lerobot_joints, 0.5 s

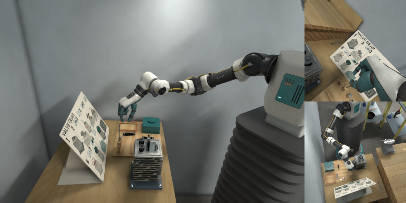R joints 6 54 102 43 -62 18, 493 -483 210, 10 0 -100, 99 -11 10, 8, tips 15 30 125, 16 63 125, 6 44 75, -10 40 66, -21 39 59. Torso joints 401. Base. Camera 855 230 698, -52 -73 -43, -83 55 8
{"j1.pos": 6.3, "j2.pos": 53.9, "j3.pos": 101.9, "j4.pos": 43.4, "j5.pos": -61.6, "j6.pos": 18.3, "grip.pos": 8, "thumb_x.pos": 14.7, "thumb_y.pos": 30.3, "thumb_z.pos": 124.6, "index_x.pos": 15.5, "index_y.pos": 62.7, "index_z.pos": 125.4, "middle_x.pos": 6.4, "middle_y.pos": 43.6, "middle_z.pos": 74.5, "ring_x.pos": -10.1, "ring_y.pos": 40.4, "ring_z.pos": 66.1, "little_x.pos": -21.2, "little_y.pos": 38.6, "little_z.pos": 59.1, "t1.pos": 400.9, "forward.pos": 0.0, "left.pos": 0.0, "turn_left.pos": 0.0}

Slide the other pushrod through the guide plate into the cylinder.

{"j1.pos": 13.6, "j2.pos": 44.4, "j3.pos": 91.3, "j4.pos": 24.7, "j5.pos": -67.7, "j6.pos": 29.7, "grip.pos": 8, "thumb_x.pos": 14.8, "thumb_y.pos": 30.2, "thumb_z.pos": 124.6, "index_x.pos": 14.7, "index_y.pos": 62.9, "index_z.pos": 125.4, "middle_x.pos": 6.3, "middle_y.pos": 43.8, "middle_z.pos": 74.0, "ring_x.pos": -10.1, "ring_y.pos": 40.4, "ring_z.pos": 66.3, "little_x.pos": -20.8, "little_y.pos": 38.8, "little_z.pos": 58.7, "t1.pos": 400.9, "forward.pos": 0.0, "left.pos": 0.2, "turn_left.pos": 0.0}
